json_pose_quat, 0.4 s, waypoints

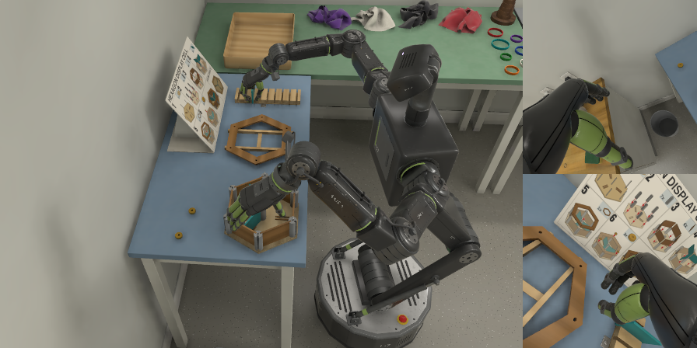R 483 -487 976, 1 -1 -100, 100 -5 1, 16, tips 15 31 124, 24 62 125, 6 62 125, -10 40 66, -21 39 60. L 523 339 1287, -1 0 -100, -100 0 1, 96, tips 15 12 123, 21 -106 124, 4 -106 125, -13 -107 122, -28 -104 102. Base. Camera 549 1027 2207, -4 -67 -75, -100 9 -3
{"right": {"position": [0.483, -0.487, 0.976], "rotation": [0.009, 0.725, 0.689, 0.001], "gripper": 0.016, "thumb": [0.015, 0.031, 0.124], "index": [0.024, 0.062, 0.125], "middle": [0.006, 0.062, 0.125], "ring": [-0.010, 0.040, 0.066], "little": [-0.021, 0.039, 0.060]}, "left": {"position": [0.523, 0.339, 1.287], "rotation": [0.004, 0.707, -0.707, -0.006], "gripper": 0.096, "thumb": [0.015, 0.012, 0.123], "index": [0.021, -0.106, 0.124], "middle": [0.004, -0.106, 0.125], "ring": [-0.013, -0.107, 0.122], "little": [-0.028, -0.104, 0.102]}, "base": [0.000, 0.000, 0.000]}

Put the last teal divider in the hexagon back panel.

{"right": {"position": [0.473, -0.639, 0.962], "rotation": [-0.002, 0.765, 0.644, 0.003], "index": [0.024, 0.063, 0.125], "ring": [-0.010, 0.040, 0.065]}, "left": {"rotation": [0.004, 0.707, -0.707, -0.005]}}
